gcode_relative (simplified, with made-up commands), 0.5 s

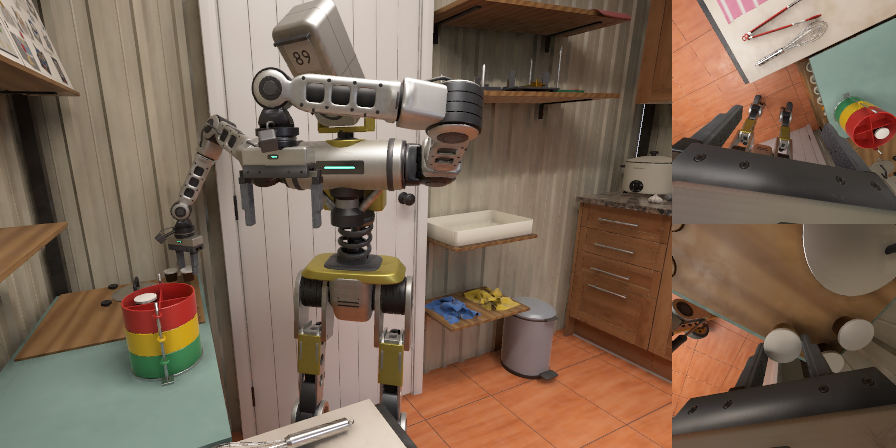R -64 -583 65, 0 -1 -100, -15 -99 1, 46. L 402 -31 364, 0 0 -100, 0 -100 0, 110. Base. Camera 983 212 503, -94 -24 -23, -24 97 -3

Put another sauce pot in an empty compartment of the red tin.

T1 G91 G1 X80.7 Y50.6 Z57.3 A0.0 B0.0 C0.0 S43.7
